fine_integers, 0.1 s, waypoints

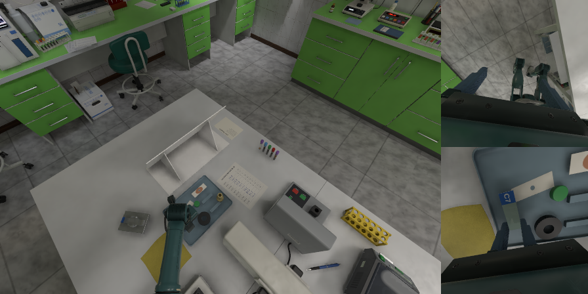R 419 -575 32, 0 0 -100, 67 -74 0, 25. L 326 243 314, 0 0 -100, 0 -100 0, 110. Base. Camera 257 -692 860, 55 -7 -84, -10 -99 1
41903,-57529,3233,29318,11265,31,2544,32611,24284,31359,31412,2,-1,11000,0,0,0

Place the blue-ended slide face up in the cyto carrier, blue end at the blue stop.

41966,-57451,3433,29318,11270,20,2329,32610,24289,31331,31412,4,-4,11000,-1,-19,6
